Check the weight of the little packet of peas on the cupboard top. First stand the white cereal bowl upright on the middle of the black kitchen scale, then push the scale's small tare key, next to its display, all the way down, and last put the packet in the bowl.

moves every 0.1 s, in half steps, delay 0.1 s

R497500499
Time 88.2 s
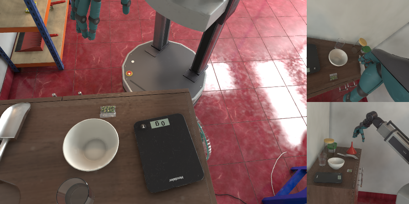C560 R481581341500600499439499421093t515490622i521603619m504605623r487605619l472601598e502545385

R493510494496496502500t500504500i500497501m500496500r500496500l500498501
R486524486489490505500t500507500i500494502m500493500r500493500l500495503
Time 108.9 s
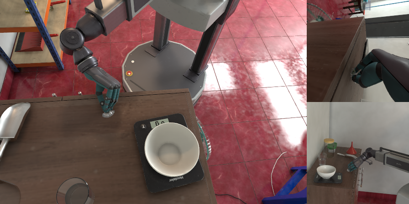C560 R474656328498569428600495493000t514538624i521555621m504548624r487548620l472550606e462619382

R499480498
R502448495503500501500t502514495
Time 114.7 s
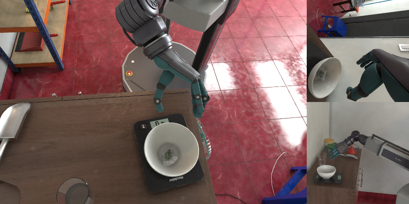C560 R523608304496570428600498492070t515505622i521590623m504590623r487591619l472591604e503578362

hold
hold
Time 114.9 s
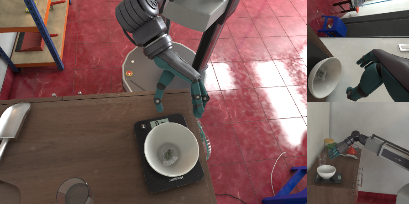C560 R523608304496570428600498492070t515505622i521590623m504590623r487591619l472591604e503578362

done
